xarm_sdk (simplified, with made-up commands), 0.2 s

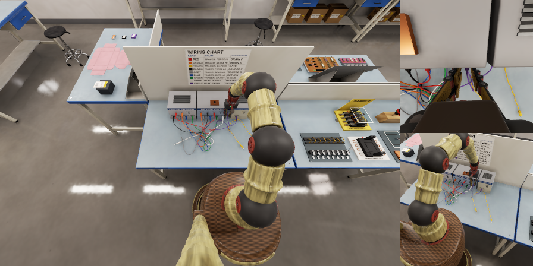R 694 -36 110, 1 1 -100, 2 -100 -1, 26. Base. Head 0 63. Camera 46 191 1086, 44 0 -90, 0 -100 0
arm.set_servo_cartesian([693.9, -35.7, 110.3, -179.7, -0.4, 1.4])
arm.set_gripper_position(167)
base.move(0.0, 0.0, 0.0)
head.move(-0.1, 63.2)

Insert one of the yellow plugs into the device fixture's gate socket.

arm.set_servo_cartesian([666.8, -40.1, 132.1, -179.8, -0.8, -1.8])
